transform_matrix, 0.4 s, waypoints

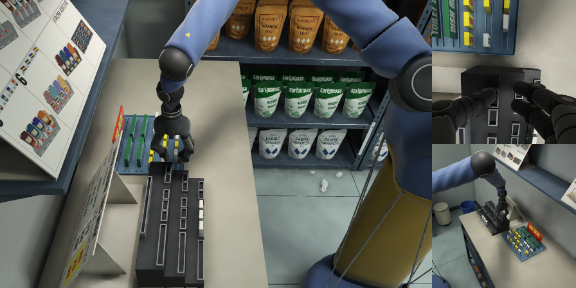R 192 -865 165, 0 0 -100, -34 94 0, 22, tips 0 -23 176, 15 22 178, -15 22 178. Base. Camera 947 -506 1037, -69 -20 -70, -32 95 5
matrix: -0.939 -0.344 0.003 0.192 -0.343 0.939 0.005 -0.865 -0.004 0.004 -1.000 0.165; gripper: 0.022; thumb: 0.000 -0.023 0.176; index: 0.015 0.022 0.178; middle: -0.015 0.022 0.178
base: 0.000 0.000 0.000

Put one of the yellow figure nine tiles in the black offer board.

matrix: -0.942 -0.336 -0.002 0.109 -0.336 0.942 0.000 -0.992 0.002 0.000 -1.000 0.117; index: 0.015 0.021 0.178
